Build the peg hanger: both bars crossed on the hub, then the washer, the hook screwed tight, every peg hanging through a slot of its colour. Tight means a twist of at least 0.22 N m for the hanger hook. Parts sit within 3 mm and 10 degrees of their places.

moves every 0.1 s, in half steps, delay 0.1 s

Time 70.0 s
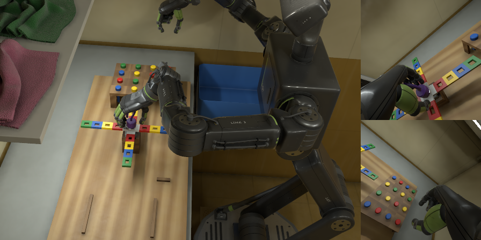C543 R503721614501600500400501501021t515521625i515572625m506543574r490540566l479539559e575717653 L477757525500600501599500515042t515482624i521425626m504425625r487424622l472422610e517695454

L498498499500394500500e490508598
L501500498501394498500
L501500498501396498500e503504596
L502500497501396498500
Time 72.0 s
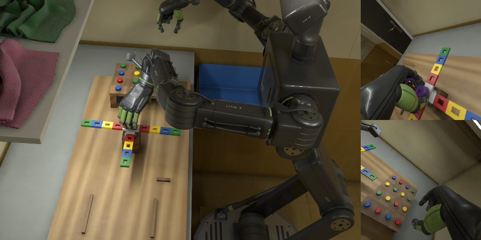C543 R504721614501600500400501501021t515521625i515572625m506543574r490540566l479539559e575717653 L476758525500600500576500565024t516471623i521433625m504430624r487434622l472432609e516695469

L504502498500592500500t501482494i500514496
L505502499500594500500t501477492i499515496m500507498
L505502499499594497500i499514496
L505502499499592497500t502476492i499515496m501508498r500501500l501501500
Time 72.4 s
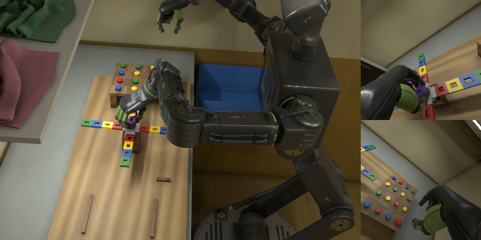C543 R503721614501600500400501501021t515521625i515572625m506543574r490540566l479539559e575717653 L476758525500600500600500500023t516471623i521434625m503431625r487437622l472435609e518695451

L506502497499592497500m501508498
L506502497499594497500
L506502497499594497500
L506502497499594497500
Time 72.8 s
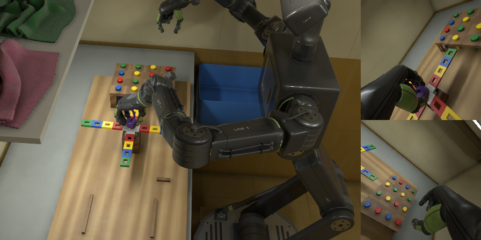C543 R503721614501600500400501501021t515521625i515572625m506543574r490540566l479539559e575717653 L477757525500600499581500442022t516470624i522434625m504431625r487438622l473436609e521696440

L505504496500592496500
L505502496500594496500t501478492r500501500l500501500
L505502496499596497500
L505504496499596497500t501479493
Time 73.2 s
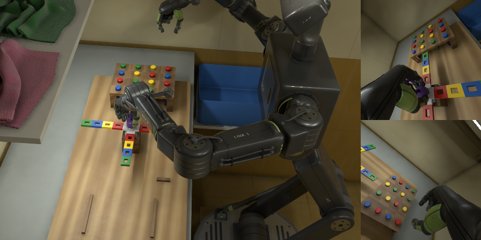C543 R503721614501600500400501501021t515521625i515572625m506543574r490540566l479539559e575717653 L477757524499600499526500403022t515470624i522435625m504431625r487438622l473436609e522702437

L505504496500594496500
L504502498500594496500i499514496
L504502498500590496500t502480493i499513496
L505502499500556496500
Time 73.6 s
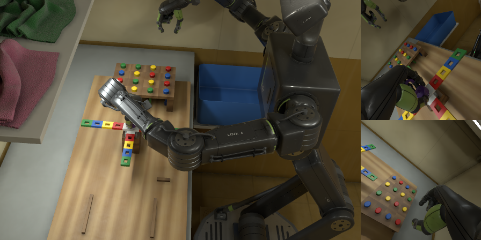C543 R503721614501600500400501501021t515521625i515572625m506543574r490540566l479539559e575717653 L476757523498600500458500409022t515471624i522435625m504432625r487439622l473437609e518709449

L507502500499520497500t501480494i499512496m501507498
hold
L507502500499502497500
hold
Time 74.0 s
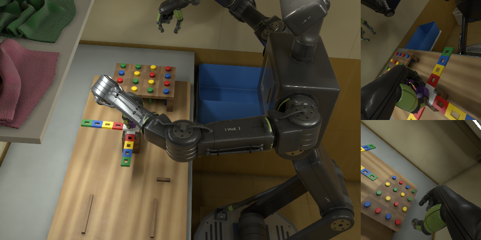C543 R503721614501600500400501501021t515521625i515572625m506543574r490540566l479539559e575717653 L476757523498600501443500418023t515472624i521436625m504433625r487439622l473437609e517709457

hold
L504500500499488497500t501484496i499508498m500504499
L505500499499470497500t500494499i500503500m500501500
L505500499498440499500t500501500i500499500m500499500r500499500l500499500e512498440
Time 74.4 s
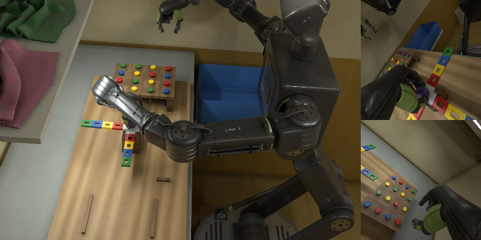C543 R503721614501600500400501501021t515521625i515572625m506543574r490540566l479539559e575717653 L476757523499600500451500413024t514473624i521435625m504432625r487439622l473437609e517710454

L505498499500412500500t501503500i500497500m500497500r500496500l500496500
L505498499501404498500t501505500i500495500m500495500r500494500l500494500e522474421
L504498500503410499500t501509500i500489500m500491500r500490500l500488500
L503498502502418501500t500507500m500491500r500490500l500489500e514454464
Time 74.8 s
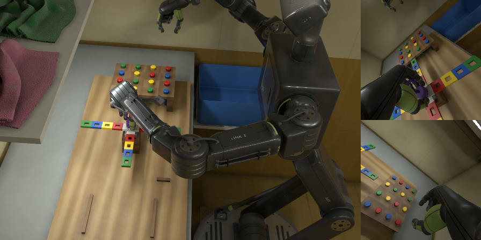C543 R504721614501600500400501501021t515521625i515572625m506543574r490540566l479539559e575717653 L477757523500600499506499400032t515477624i522432625m504428625r487434622l473432609e520707441

L502498504502424501500t500504500i499495500m500495500r500492500
L503496502502428501500m500501500
L502496501502426501500m500504500r500498500e500482504
Re500498500 L500496500502422501500l500499500
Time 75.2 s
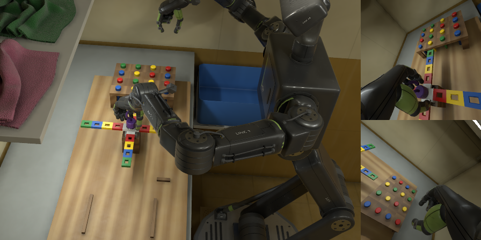C543 R503721614501600500400501501021t515521625i515572625m506543574r490540566l479539559e575717653 L478757524500600499558500419043t515482624i521425625m504422625r487425622l473423609e523697436

L499496502503418502500e489498528
L498494503503410502500
L501500503502400501500
L499498502502396501500e476496586
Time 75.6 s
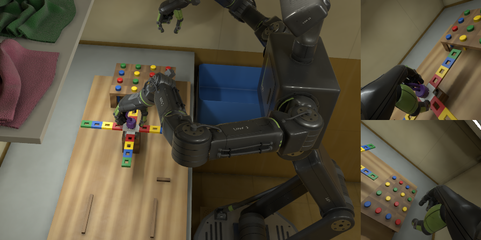C543 R503721614501600500400501501021t515521625i515572625m506543574r490540566l479539559e575717653 L477757525500600500595500469042t515482624i521425625m504425625r487424622l473422609e521696441

L499498502502394501500
L498498499500394500500
L501500498500396500500e490512598
L501500498500396500500e497506597
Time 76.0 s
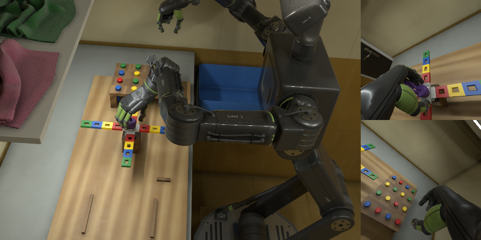C543 R503721614501600500400501501021t515521625i515572625m506543574r490540566l479539559e575717653 L476757525500600500584500554042t515482624i521425625m504425625r487424622l473422609e516697464

L499498497500396500500e503500599
L499498497501396498500
L501498498500400500500
L504500498500436500500
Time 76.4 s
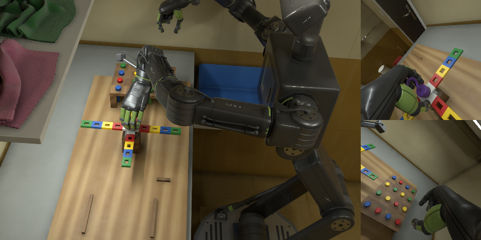C543 R503721614501600500400501501021t515521625i515572625m506543574r490540566l479539559e575717653 L475757525500600500531500595042t515482624i521425625m504425625r487424622l473422609e516699479

L505498496500478500500
L503498495
hold
Lt500495500i500505500m500505500r500505500l500505500
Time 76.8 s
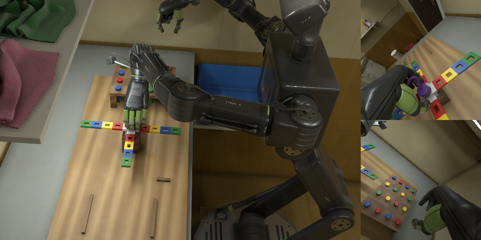C543 R503721614501600500400501501021t515521625i515572625m506543574r490540566l479539559e575717653 L476757525500600500512500599042t515482624i521425625m504425625r487424622l473422609e517701486

L501498498500504500500t500488500i500512500m500512500r500512500l500512500
L499498497500508500500t500496500i500502500m500501500r500506500l500506500
L498498496502516501500t501491498i500504499m500500499l500502500
L498498496502526501500t502484495i500507497m500500498
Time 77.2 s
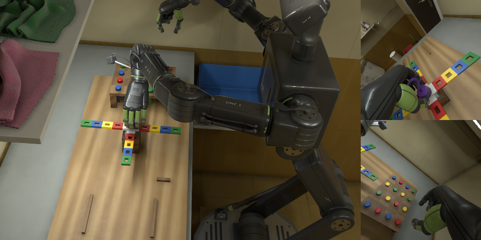C543 R503721614501600500400501501021t515521625i515572625m506543574r490540566l479539559e575717653 L475757525500600500517500599029t515475625i521430626m504431625r487433622l472431609e517701485

L499498497500552500500t502477492i500512497m500505498
L501498498500578500500i500511497
L503498499500590500500t501479492i500515496m500508498r500504500l500504500
L505500499500592500500t501480493m501509498
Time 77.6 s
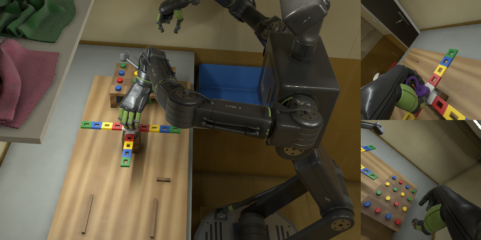C543 R504721614501600500400501501021t515521625i515572625m506543574r490540566l479539559e575717653 L475758525500600500565500576024t516469623i521431625m504430624r487432622l472430609e516697472

L505502499500592500500t501480493i499516496r500504500l500504500
L504502500500592500500
L504502500498594499500t501479493i499515496
L504502500498594499500
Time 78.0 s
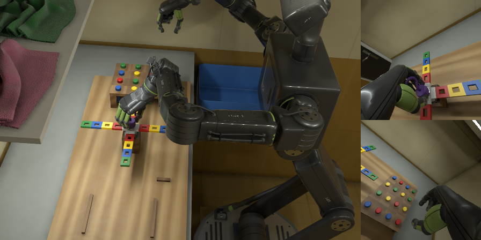C543 R504721614501600500400501501021t515521625i515572625m506543574r490540566l479539559e575717653 L476758525500600500599500516023t516470623i521432625m504431625r487436622l472434609e517696455

L504502500499594497500
L505504499499594497500
L505504499501592498500
L506504497499592497500
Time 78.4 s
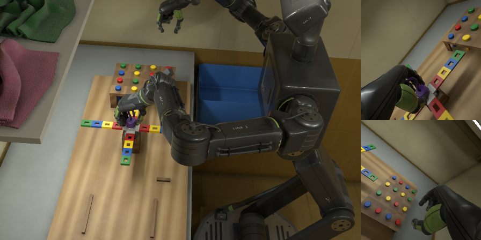C543 R503721614501600500400501501021t515521625i515572625m506543574r490540566l479539559e575717653 L477757525500600500586500448023t516470623i521432625m504431625r487436622l472434609e521698440

L506502497499594497500
L506502497500594496500
L506502497500594496500
L506504497500596496500
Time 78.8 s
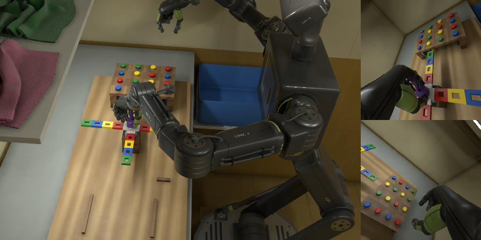C543 R503721614501600500400501501021t515521625i515572625m506543574r490540566l479539559e575717653 L477757524499600499533500406023t515470623i521432625m504431625r487436622l472434609e522703437

L506504497500596496500
L506502497500596496500
L506502497500596496500
L505504499500588496500
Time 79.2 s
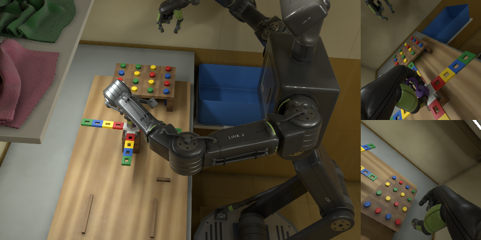C543 R503721614501600500400501501021t515521625i515572625m506543574r490540566l479539559e575717653 L476757523498600500464499407023t515470623i521432625m504431625r487436622l472434609e518710450

L507502500500552496500
L507502500499518497500
hold
hold
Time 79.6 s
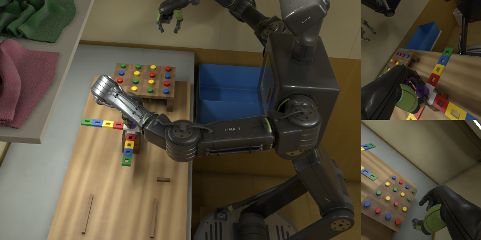C543 R503721614501600500400501501021t515521625i515572625m506543574r490540566l479539559e575717653 L476757523499600501443500418023t516471623i521433625m504432625r487436622l472434609e517710457

hold
L505502499499488497500t501484495i500509498m500505499
L505500499499472497500t500495499i500503500m500501500
L506500497499440497500t500501500i500499500m500499500r500499500l500499500e513498438
